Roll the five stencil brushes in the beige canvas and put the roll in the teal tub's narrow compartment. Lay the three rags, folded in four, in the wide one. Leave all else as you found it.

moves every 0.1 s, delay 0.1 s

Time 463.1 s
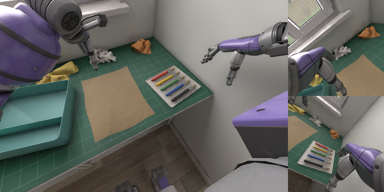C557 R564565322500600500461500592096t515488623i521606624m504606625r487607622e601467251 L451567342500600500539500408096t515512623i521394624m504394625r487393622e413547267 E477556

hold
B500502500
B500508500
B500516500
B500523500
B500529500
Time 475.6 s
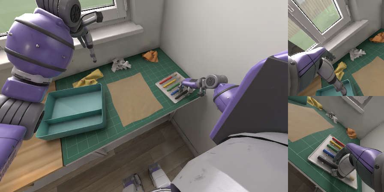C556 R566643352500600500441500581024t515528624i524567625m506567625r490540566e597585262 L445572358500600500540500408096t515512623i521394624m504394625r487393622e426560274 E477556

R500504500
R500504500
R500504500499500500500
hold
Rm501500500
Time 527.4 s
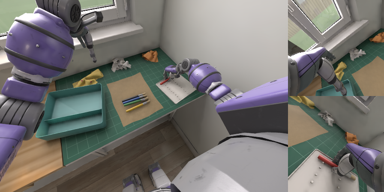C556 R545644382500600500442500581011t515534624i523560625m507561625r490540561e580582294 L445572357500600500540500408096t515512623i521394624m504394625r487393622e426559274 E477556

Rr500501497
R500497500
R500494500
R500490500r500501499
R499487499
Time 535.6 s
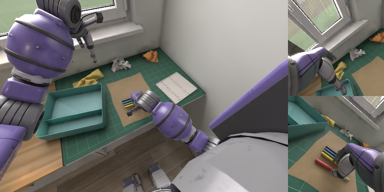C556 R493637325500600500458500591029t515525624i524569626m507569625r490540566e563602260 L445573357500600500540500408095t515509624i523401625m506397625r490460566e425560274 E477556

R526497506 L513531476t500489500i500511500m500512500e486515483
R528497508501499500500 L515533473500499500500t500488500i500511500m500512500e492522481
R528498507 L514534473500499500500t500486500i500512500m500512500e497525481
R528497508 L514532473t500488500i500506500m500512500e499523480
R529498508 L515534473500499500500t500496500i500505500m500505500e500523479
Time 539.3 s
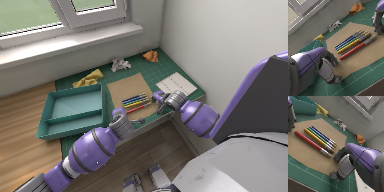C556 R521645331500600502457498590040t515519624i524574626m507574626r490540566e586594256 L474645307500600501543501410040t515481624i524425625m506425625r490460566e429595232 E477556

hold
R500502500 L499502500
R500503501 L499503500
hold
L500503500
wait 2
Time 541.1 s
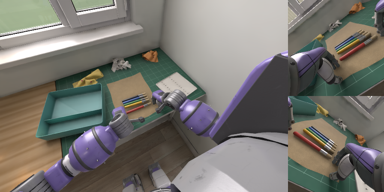C556 R521645332500600501457499590029t515516625i524559626m507560626r490540566e585594257 L474645308500600501543501410030t514483625i524439626m506438625r490460566e429595234 E477556

Ri500494499m499493499 Li500506500m500505500
R500504502i500493499m499493499 L498503503i500506500m500505500
Ri500494499m500498499 Li500506500m500506500
R500504502 L498503502i500506499m500506499
Rt501514499i499498499m500497499 Li500506498m500501499
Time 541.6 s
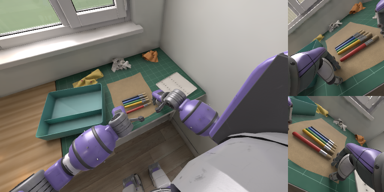C556 R521645333500600501457499590022t515514625i524550625m506552625r490540566e585594258 L474645309500600501543501410023t514484625i524447626m506444626r490460566e429595234 E477556

R500503502t502527495i497494497m499490496r500500497 Lt501482497i498506498m500506497r500500499
Rt503540489i496488494m498485492 L499503501t503470492i497510495m499510494r500500497
Rt504540487i496487494m498486492r500500497 Lt504460487i496513494m499515492
Ri497488494m499490495r500500497 Li496511495m499512494r500500497
Rt503523490i498486493r500500497 Li496512494m500508496r500500497
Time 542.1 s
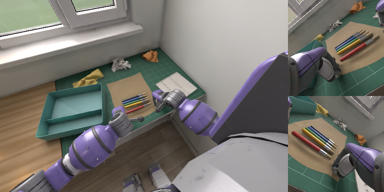C556 R521646333500600501457499590000t515536621i520544623m506542620r490540563e584594258 L473646309500600501543501410000t515462621i522456623m505456620r490460564e429595234 E477556

Rt503523490i496487493m499491496r500500497 Lt504478491i496514493m499509497
Rt503524490r500500497 L500501500t504477490i495513493m499510496r500500497
Lt504476489m499510495
Rt503525489r500501497 Lt504475488m498510494r500499497
Rt503525489
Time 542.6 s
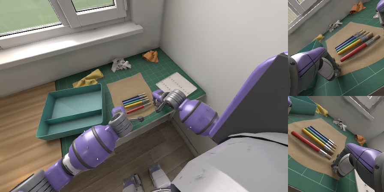C556 R521646333500600502457498590000t516537622i523544623m505539621r490540559e585594258 L473646309500600502543502410000t515461622i523456624m505459622r490460559e429595234 E477556

L500500500r500499498
R500499500r500501499 L500499500r500499498
R499497501 L500497501
R499494501i495487493r500502499 L500494501r500499499
R500493501 L500492501t503475488
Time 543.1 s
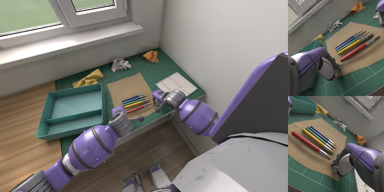C556 R521645333500600501457498590000t516538622i523544624m505538620r490542556e585594258 L473645309500600501543502410000t515461622i523456624m506459622r490458556e429595234 E477556

R500493501t503524489 L499492501
R500493501 L499493502
R499492502i496490494m500498496 L499493502i496510494m499505495
R500493501 L500494501
R500495501t502520491i496491495m500499498r500500499 L500495500t503478490i497509495m499504496r500499499
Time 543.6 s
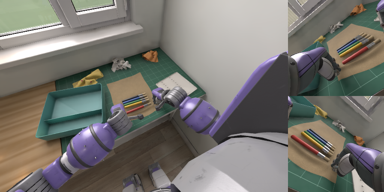C556 R520641334500600502457498590000t516540622i523546624m505538620r490543555e585594259 L473641310500600502543502410000t515461622i523455624m506459622r490457556e428594235 E477556

R500497500t501510495i497494497m500501500r499501498 L500497500t501487495i498505497m499501499r500499498
Rt499501499i499497499m500505503 Lt500496498i499501499m499498501
Rt499493501i502500500m501508504r500501498 Lt499506501i499496501m500495503r499499498
Rt498492501i501501500m500507504r500500501 Lt499506502i500498501m501495503r500500501
Rt498494501r500499503 Lr500501503
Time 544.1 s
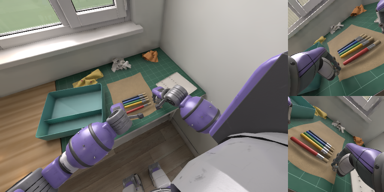C556 R520640334500600502457498590000t516539621i523549625m505543621r489544554e585594259 L473640310500600502543502410000t516460621i524452624m505454623r490456554e428594235 E477556

Rt499496501i501503501m500505502r500498504 Lt499504501i500498501m500496501r500502504
R500501500t500493502i501512502m501513502r500497506 Lt500508501i501489502m501488502r500501505
R500502500499500500500t500487502i501518502m501520502r501497507 L500501501499500500500t500514501i501481501m500480501r500501505
R500502499498500499500t500487501i500520500m501521500r501498507 L500502501498500500500t500514501i500479500m500479500r500501506
R500502499498500499500i499515499m500515499r500500505 L499502501498500499500i499485499m500486499r500501505
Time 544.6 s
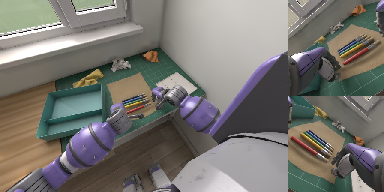C556 R520640334500600501457499590017t515527624i525559626m506560626r490540561e585594259 L473640310500600501543501410016t515472624i525441627m506440626r490458560e428594235 E477556

R500502500498500499500t500497500m500507499 L500502500498500499500r500501505
R500502500498500499500 L500502500498500499500
R501502500498500499500r500500501 L500502500498500499500
R501503499498500499500 L500502501498500499500
R500503499498500499500 L500503500498500499500
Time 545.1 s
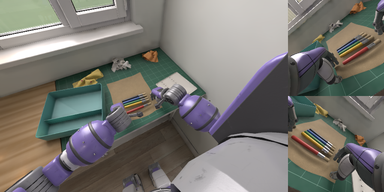C556 R520641334501600498457503590040t515519624i524574625m506574625r490540566e585594261 L473641311501600497543497410040t515481624i524426626m506426625r490460566e428594236 E477556

R500502499498500499500 L500503500498500499500
R500502500498500499500 L500502500498500499500
R500502500498500499500 L500502501
R500502499498500499500 L500502501498500499500
R500502499498500499500 L500502500
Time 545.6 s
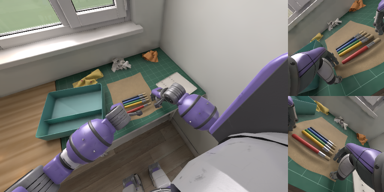C556 R521642334503600494457507590040t515520624i524574625m506574625r490540566e584594262 L473642311503600494543494410040t515481624i524426626m506426625r490460566e429594237 E477556

R500502499 L499502500498500499500
R500502500498500500500 L499503500498500499500
R500502500
R500501500499500499500
hold
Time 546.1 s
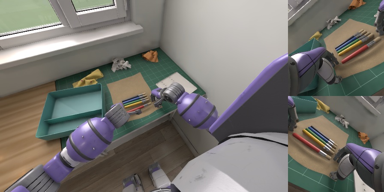C556 R521643333504599491457510590040t515520624i524574625m506574625r490540566e583594264 L473643311504599491543490410040t515481624i524426626m506426625r490460566e429594237 E477556

hold
hold
L500501500
R500501500 L500502500
R500503500 L500503500
R500504500 L500503500
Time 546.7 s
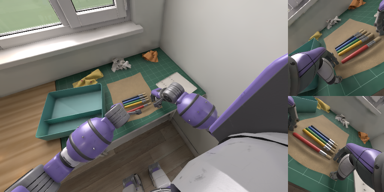C556 R521643333505599491457511590040t515520624i524574625m506574625r490540566e583594264 L473643311504600491542490410040t515481624i524426626m506426625r490460566e429594237 E477556

R500504500 L500504500e499498502
R501504500 L501504500
L500503500
R501504500 L500504500i500499500
hold
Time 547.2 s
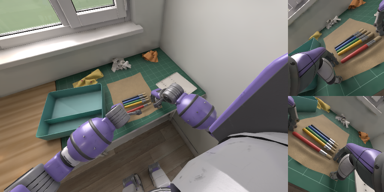C556 R521645333505599491457510590040t515520624i524574625m506574625r490540566e583595264 L473645311504600492543491410040t515481624i524426625m506426625r490460566e429593238 E477556

hold
hold
R501504499500500500500m500501501 Lm501498500
L500504499500500500500i500498501m501498501
R501504499501500500500i500502501 L500504499501500501500
R501505500502500501500 L501505499502500502500i500497501
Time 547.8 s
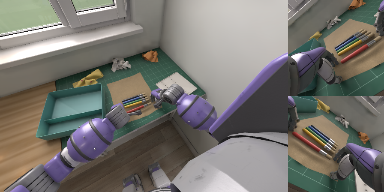C556 R520645333504600493457508590039t515520624i524573625m506574625r490540566e583595263 L473645311504600493543492410039t515481624i523427625m507426625r490460566e429594238 E477556

R501505500502500501500 L500505499502500502500m500498501
R501505499502500501500m501502501 L500505499503500502500i500496500
R501505500i500503500m501503501 L500506499
R501505500500501500500i500504500 L500505500501500501500
Li501496501m500497501
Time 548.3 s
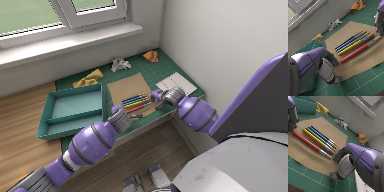C556 R524646335501600497457503590038t515520624i524573625m506573625r490540566e587595262 L476646313501600499543499410040t515481624i523427625m506426625r490460566e432595238 E477556

Rm500504501 Li501495501
Ri500504501
Lt501499500
Rt500503500i500500501m500500501 Lt501497500i501500501m500501501
Rt500508500i500493500m500493501 Lt500492500i500507500m500507500
Rt501505500i500498500m500498500 Lt501495500i500502500m500502500r500500499
R501505499499500499500t502518496i499491498m500492498r500500498 L500505499t501482496i499509498m500509498r500500497
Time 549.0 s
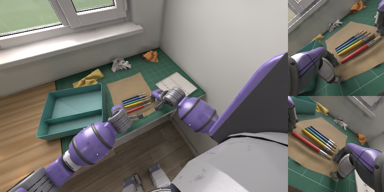C556 R519647333501600498456502590031t515524624i524570626m506571625r490540566e583597260 L472647311500600500544500410032t515476624i523430626m506429625r490460566e429596234 E477556

Rt503528490i498485496m499486495r500500497 Lt503471490i499515496m499514495
Rt503529488i498482495m499484494r500500497 Lt503469488i498517495m499516494r500500497
Rt499491504i500504501m500501502r500500502 Li498517496m499511496r500500497
Rt498486506i501504501m501504503r500500502 Lt501493498m500506499r500500497
Rt499498502i500498500m500499501r500501499 Lt498520509i501493503m501492505r500500504
